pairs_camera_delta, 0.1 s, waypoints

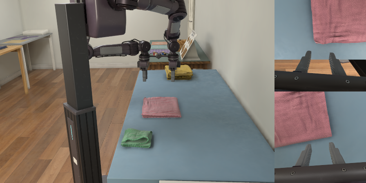R 227 -81 1739, 3 94 34, 18 -34 93, 41. L 50 -84 1766, 4 94 34, -18 34 -92, 43. Base. Camera 1446, -4 -94 -33

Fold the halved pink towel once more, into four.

R: position x=+0 y=+0 z=+0 rotation rx=+0.1 ry=+0.1 rz=-0.1 | L: position x=+0 y=+0 z=+0 rotation rx=-0.1 ry=+0.0 rz=-0.1 | base forward=+26 left=-35 turn_left=+4.7
